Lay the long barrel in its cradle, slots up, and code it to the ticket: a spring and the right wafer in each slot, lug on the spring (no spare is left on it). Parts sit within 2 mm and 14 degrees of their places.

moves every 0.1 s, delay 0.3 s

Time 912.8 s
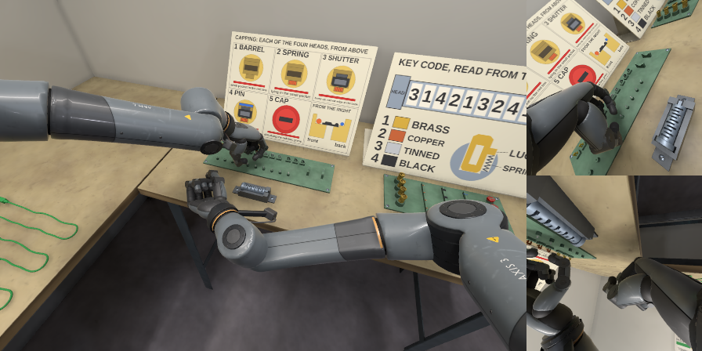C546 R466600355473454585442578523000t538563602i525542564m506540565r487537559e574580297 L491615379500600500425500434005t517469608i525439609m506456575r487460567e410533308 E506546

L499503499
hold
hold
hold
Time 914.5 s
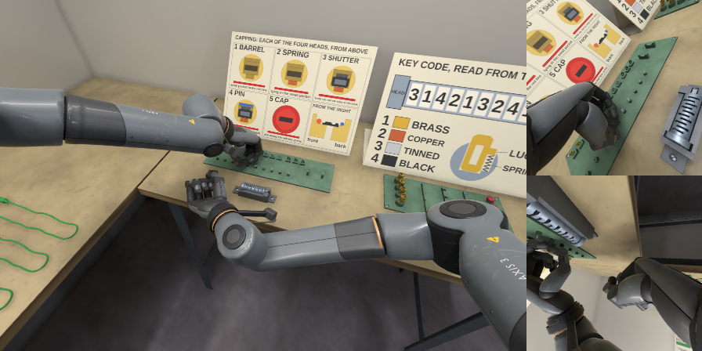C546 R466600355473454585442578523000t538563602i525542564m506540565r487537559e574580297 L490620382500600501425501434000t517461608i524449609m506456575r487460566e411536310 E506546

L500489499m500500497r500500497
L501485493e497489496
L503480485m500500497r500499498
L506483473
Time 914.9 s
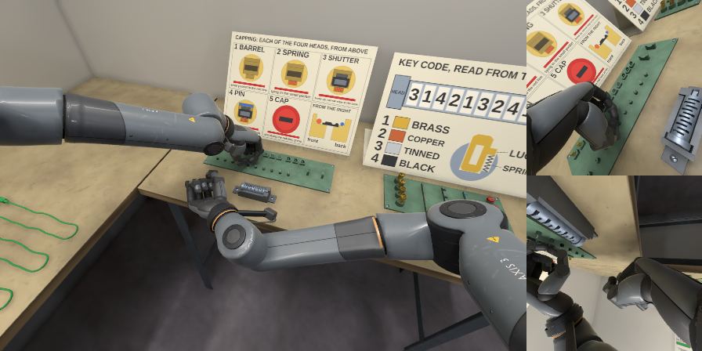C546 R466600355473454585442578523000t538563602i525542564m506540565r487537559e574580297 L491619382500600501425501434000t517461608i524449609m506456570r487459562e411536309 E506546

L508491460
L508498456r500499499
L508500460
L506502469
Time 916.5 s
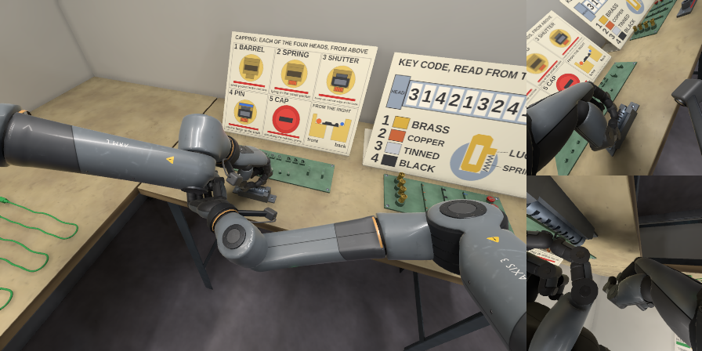C546 R466600355473454585442578523000t538563602i525542564m506540565r487537559e574580297 L496615354500600501425501434000t517461608i524449609m506456567r487458559e401533302 E506546

hold
L500501500
hold
hold
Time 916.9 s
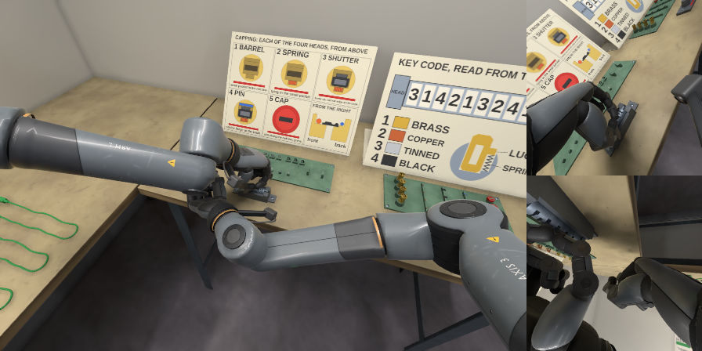C546 R466599355473454585442578523000t538563602i525542564m506540565r487537559e574580297 L496616354500600501425501434000t517461608i524449609m506456567r487458559e401534302 E506546

Lt501497499i500503498
Lt500499500i500501500
Lt500501500i500499500
Lt500502500i500498500
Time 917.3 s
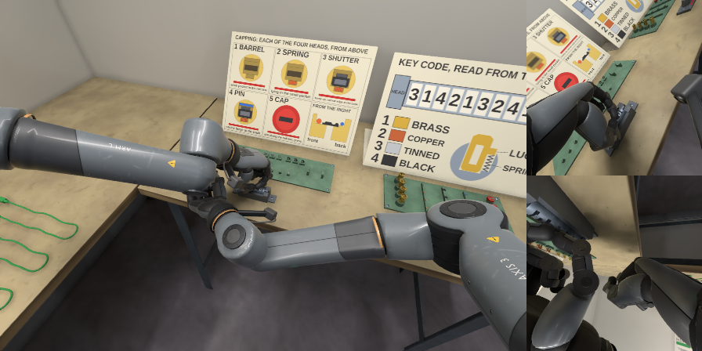C546 R466600355473454585442578523000t538563602i525542564m506540565r487537559e574580297 L496616354500600501425501434000t517461608i524449609m506456567r487458559e401534302 E506546

Lt500507501i501491500m500500504r500501504
Lt500508500i501490500m500500506r500501505
Lt501505500m500500506r500501505
Lm500500504r500501504
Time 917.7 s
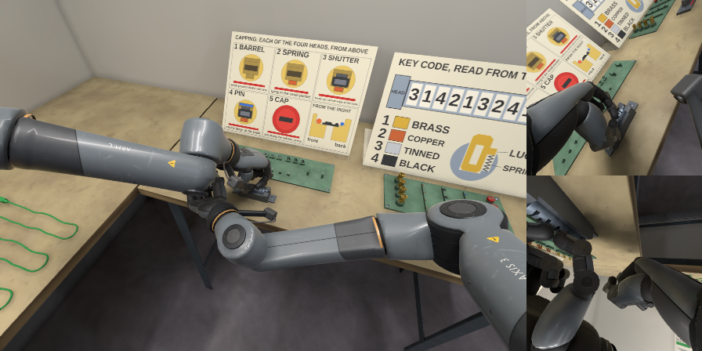C546 R466600355473454585442578523000t538563602i525542564m506540565r487537559e574580297 L496616354500600501425501434000t517463608i524448609m506456567r487458559e401534302 E506546

Lr500501503
Lm500500502
hold
L500497500
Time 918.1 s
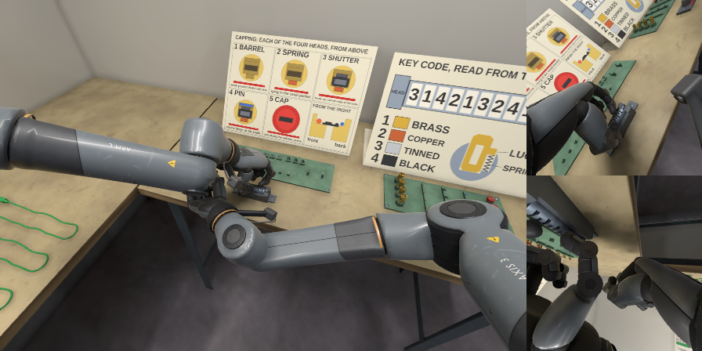C546 R466600355473454585442578523000t538563602i525542564m506540565r487537559e574580297 L496616354500600501425501434005t518469608i525439609m506456574r487459565e401534302 E506546

L500493502
L500491508
L500491516
L501495527
L501500536e519496513
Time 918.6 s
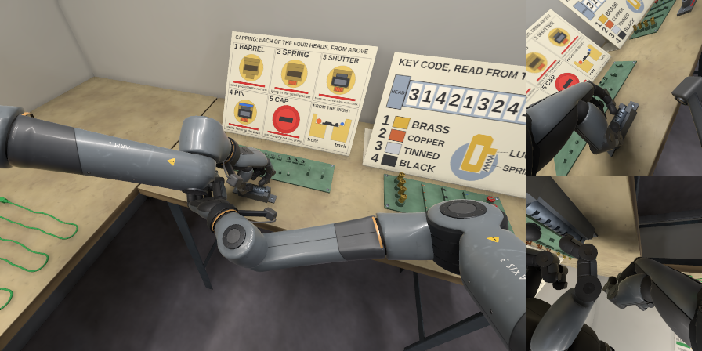C546 R466600355473454585442578523000t538563602i525542564m506540565r487537559e574580297 L496615355500600501425501434006t518469608i525438609m506456575r487460566e401533302 E506546

L501504540e521497514
L500505538
L499509529
L500513520
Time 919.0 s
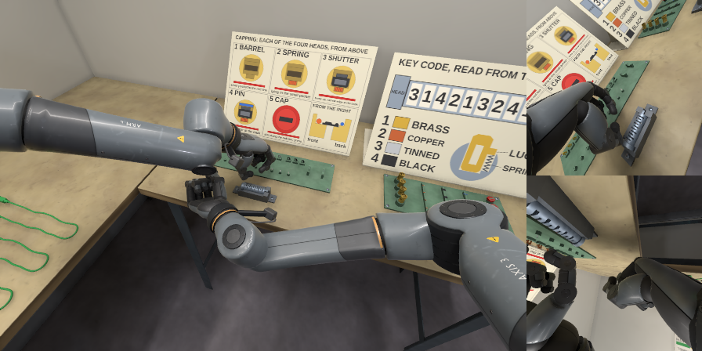C546 R466600355473454585442578523000t538563602i525542564m506540565r487537559e574580297 L496613366500600501425500434006t518469608i525438609m506456575r487460566e406531305 E506546

L500513510
L500510504
L500506500
L499503500
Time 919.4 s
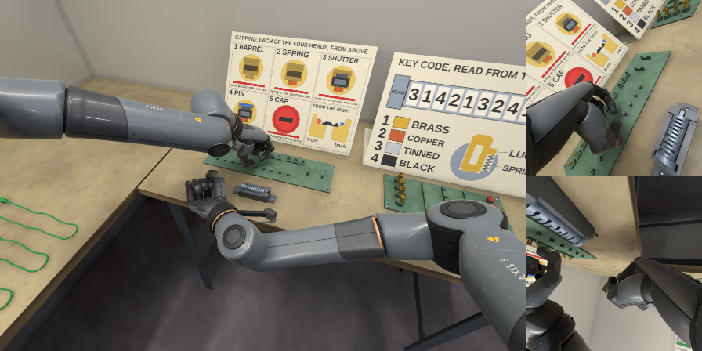C546 R466600355473454585442578523000t538563602i525542564m506540565r487537559e574580297 L496617379500600500425500434006t518469608i525438609m506456575r487460566e414534310 E506546

hold
L500500500
hold
hold
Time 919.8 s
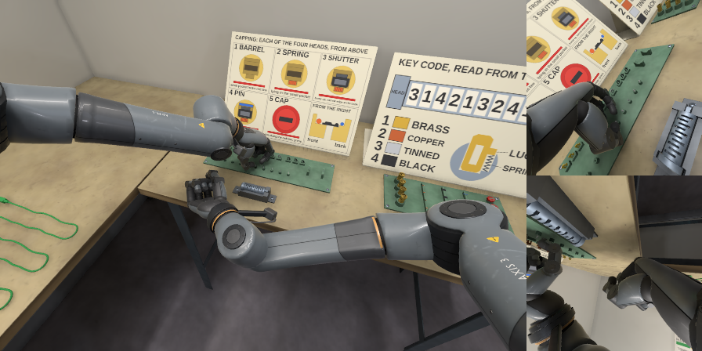C546 R466600355473454585442578523000t538563602i525542564m506540565r487537559e574580297 L496620380500600501425501434006t518469608i525438609m506456575r487460566e415536311 E506546

L500499500
hold
hold
L500500500
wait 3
L500499499
L500500499
hold
L500501500
hold
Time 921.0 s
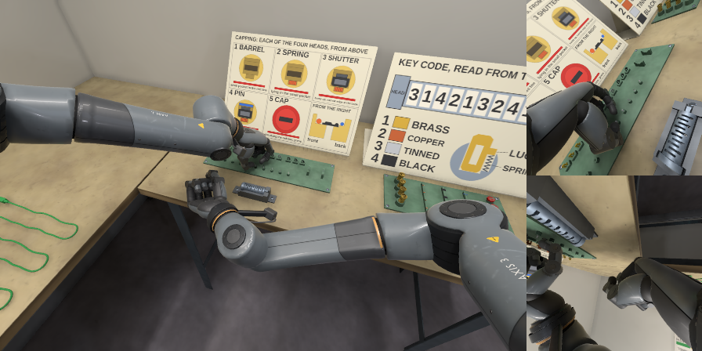C546 R466600355473454585442578523000t538563602i525542564m506540565r487537559e574580297 L496620380500600501425501434006t518469608i525438609m506456575r487460566e414535311 E506546

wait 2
Lt500495500i500505500
hold
Li500506500
Lt500497500i500506500
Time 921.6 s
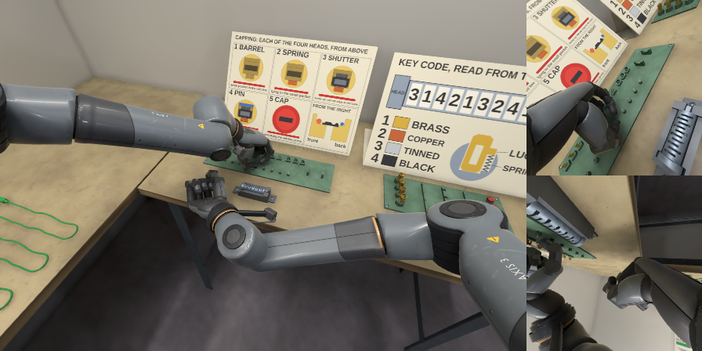C546 R466600355473454585442578523000t538563602i525542564m506540565r487537559e574580297 L496620380500600501425501434005t518469608i525439609m506456575r487460566e414536311 E506546

Lt500497500i500506500
Lt500497499
Lt500496499
Lt500496499
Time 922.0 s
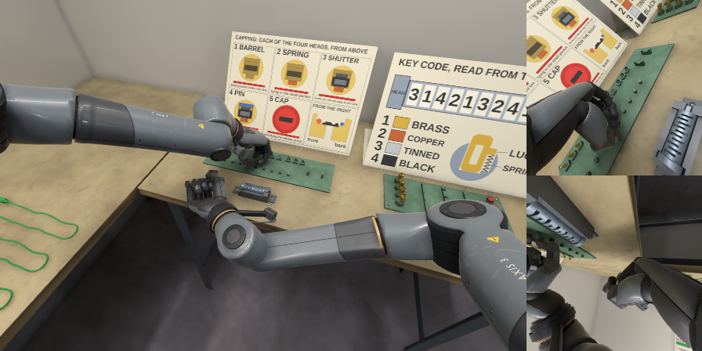C546 R466600355473454585442578523000t538563602i525542564m506540565r487537559e574580297 L496620380500600501425501434000t518464608i525446610m506456575r487460566e414536311 E506546

Lt500500499i500501499
Lt500498499i500504498m500500499r500500499
L500499500t501497498i500505497m500500497r500500497
L500497500
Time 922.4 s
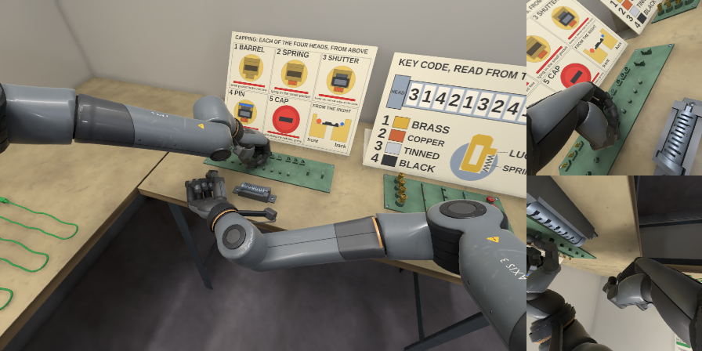C546 R466600355473454585442578523000t538563602i525542564m506540565r487537559e574580297 L496620380500600501425501434000t517461608i524448610m506456575r487460566e414536311 E506546

L500494500m500500497r500500497
L500491499m500500497r500500497
L500487496m500500497r500500497
L500482490m500500497
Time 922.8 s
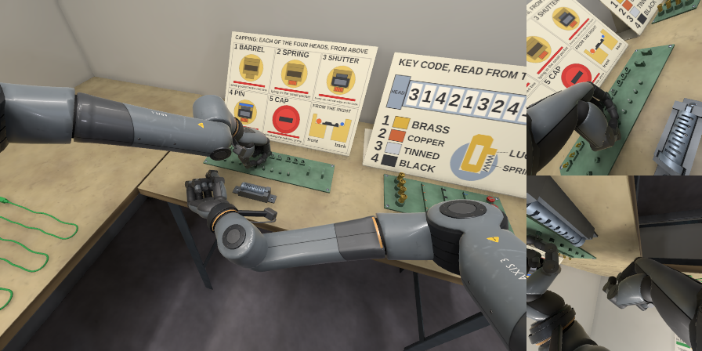C546 R466600355473454585442578523000t538563602i525542564m506540565r487537559e574580297 L496619380500600501425501434000t517462608i524449609m506456572r487460564e414535311 E506546

L500483479m500500497r500499498e490487491
L500491468
L499498463
L499502465
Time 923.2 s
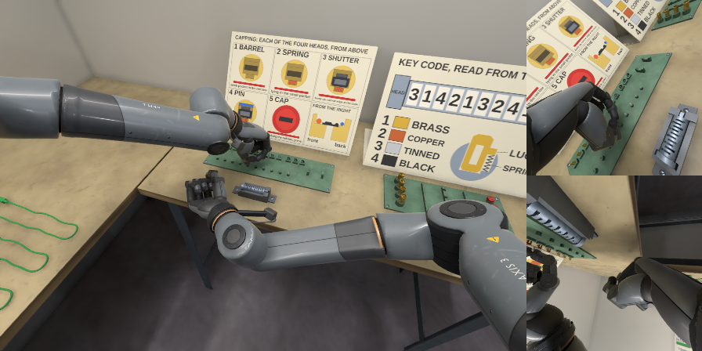C546 R466600355473454585441578523000t538563602i525542564m506540565r487537559e574580297 L496613377500600501425501434000t517462608i524449609m506456569r487460560e412533309 E506546

L500503472
L500505479
L500505487
hold
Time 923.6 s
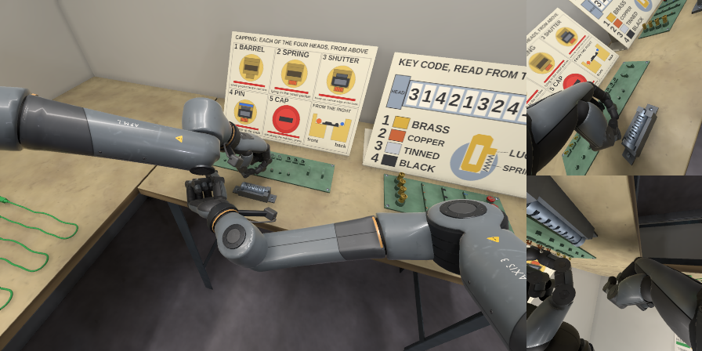C546 R466599355473454584442578523000t538563602i525542564m506540565r487537559e574580297 L496612362500600501425501434000t517462608i524449609m506456567r487459559e405531304 E506546

L500502499
hold
L500500500
hold
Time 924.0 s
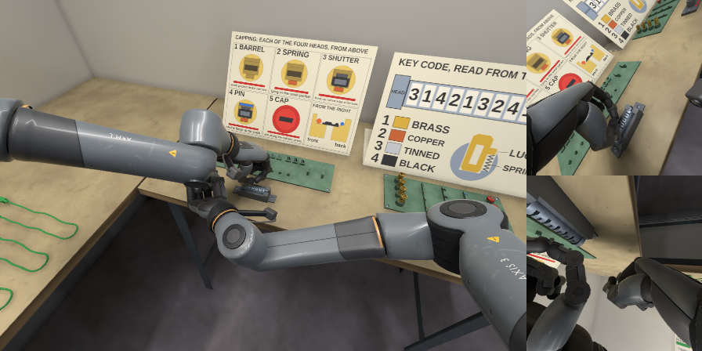C546 R466599355473454585442578523000t538563602i525542564m506540565r487537559e574580297 L495613357500600501425501434000t517462608i524449609m506456567r487459559e402532302 E506546

hold
L500501500
L500503500
L500503500
L500503500
L501503500
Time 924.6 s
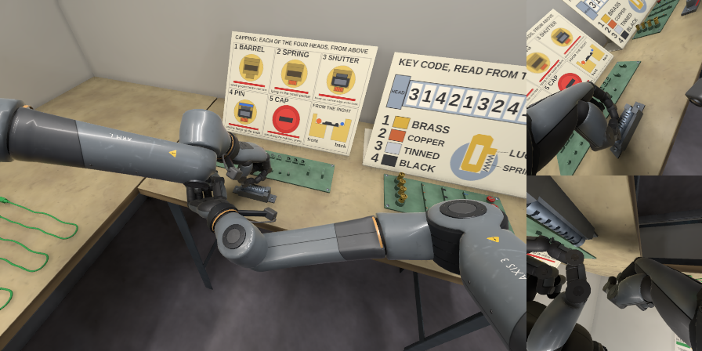C546 R466599355473454585442578523000t538563602i525542564m506540565r487537559e574580297 L495614357500600501425501434000t517462608i524449609m506456567r487459559e402532302 E506546

L501503500
hold
L500501499
hold
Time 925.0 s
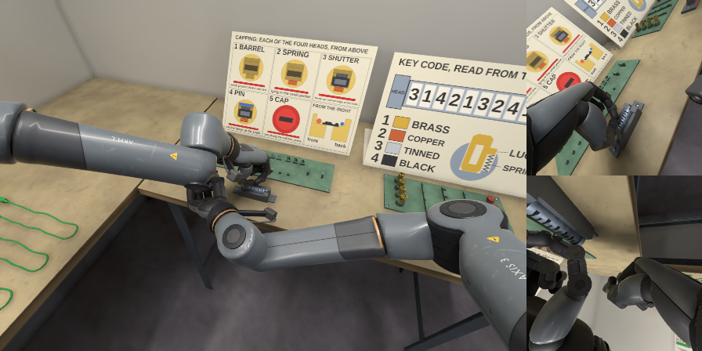C546 R466599355473454585442578523000t538563602i525542564m506540565r487537559e574580297 L495615357500600501425501434000t517462608i524449609m506456567r487459559e402533303 E506546

hold
Lt500497499i500503498m500500499
Lt500499500i500501500
Lt500501500i500499500m500500501
